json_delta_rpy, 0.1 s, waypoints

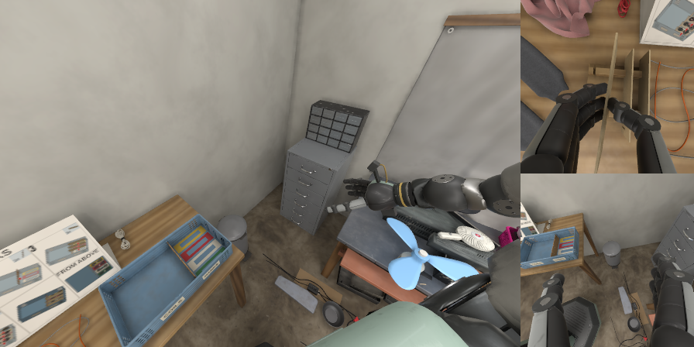R 400 -393 406, 68 38 -63, 43 -90 -8, 126, tips 0 -75 145, 23 74 147, 0 74 147, -23 74 147. L 229 792 112, 42 26 -87, 50 -87 -1, 0, tips 0 8 143, 23 -7 146, 0 -7 146, -23 -8 146. Base. Camera 132 -27 815, 73 -26 -64, -33 -94 0

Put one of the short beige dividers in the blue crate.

{"right": {"position": {"x": -0.5, "y": 0.2, "z": 0.2}}, "left": {"position": {"x": -6.5, "y": -0.1, "z": 13.9}, "rotation": {"roll": -0.3, "pitch": 0.0, "yaw": -0.1}, "thumb": {"thumb_x": 0.0, "thumb_y": -21.6, "thumb_z": -12.7}, "index": {"index_x": 0.0, "index_y": 12.3, "index_z": -5.5}, "middle": {"middle_x": 0.0, "middle_y": 12.6, "middle_z": -5.5}, "ring": {"ring_x": 0.0, "ring_y": 12.2, "ring_z": -5.6}}, "base": {"forward": 0.3, "left": -0.9, "turn_left": 0.0}}
